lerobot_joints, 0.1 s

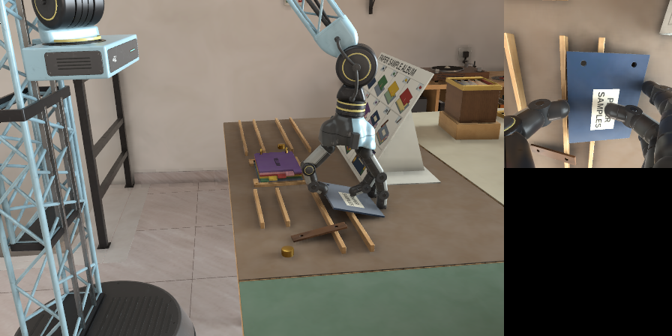R joints 35 61 11 84 -20 43 -17, 707 -349 30, -11 -1 -99, 99 8 -11, 47, tips 0 -37 159, 30 87 177, 0 33 161, -30 88 177. Torso joints 665. Camera 526 -1330 448, -1 94 -34, 100 -1 -3
{"j1.pos": 34.6, "j2.pos": 61.1, "j3.pos": 11.5, "j4.pos": 83.8, "j5.pos": -19.9, "j6.pos": 42.7, "j7.pos": -17.4, "grip.pos": 31, "thumb_x.pos": 0.0, "thumb_y.pos": -37.3, "thumb_z.pos": 158.5, "index_x.pos": 30.3, "index_y.pos": 87.0, "index_z.pos": 176.7, "middle_x.pos": 0.0, "middle_y.pos": 32.9, "middle_z.pos": 160.7, "ring_x.pos": -30.3, "ring_y.pos": 87.9, "ring_z.pos": 177.3, "t1.pos": 665.1}

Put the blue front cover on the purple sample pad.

{"j1.pos": 33.6, "j2.pos": 61.2, "j3.pos": 10.5, "j4.pos": 82.7, "j5.pos": -20.1, "j6.pos": 46.9, "j7.pos": -17.0, "grip.pos": 30, "thumb_x.pos": 0.0, "thumb_y.pos": -35.2, "thumb_z.pos": 158.0, "index_x.pos": 30.3, "index_y.pos": 84.7, "index_z.pos": 177.6, "middle_x.pos": 0.0, "middle_y.pos": 33.0, "middle_z.pos": 160.6, "ring_x.pos": -30.3, "ring_y.pos": 84.4, "ring_z.pos": 178.1, "t1.pos": 665.0}
